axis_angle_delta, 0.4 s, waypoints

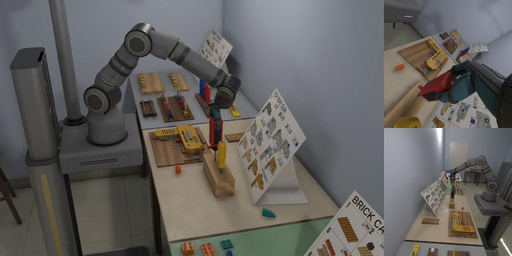R 449 -68 225, 1 0 -100, 0 100 0, 36, tips 13 13 105, 20 61 106, 4 62 105. Base. Camera 91 -1343 901, 18 87 -46, 98 -21 -1

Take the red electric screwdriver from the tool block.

position: 0.0 0.0 5.2; gripper: 2.1; thumb: 0.4 3.7 -1.3; index: -0.2 -2.1 -0.6; middle: 0.0 -1.7 -0.6
base: 0.0 0.0 0.0
